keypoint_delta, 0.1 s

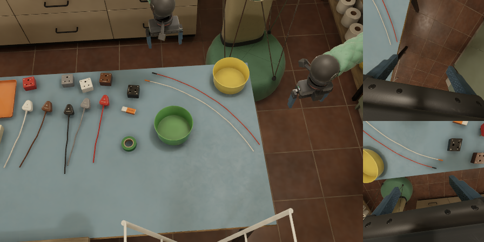R -66 1233 977, 0 100 -2, -98 -1 -18, 110. L 454 1224 704, 0 100 0, 98 0 22, 110. Camera 1484, 0 89 45, 100 0 0

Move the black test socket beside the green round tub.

R458533487460501479538500503 L500501499
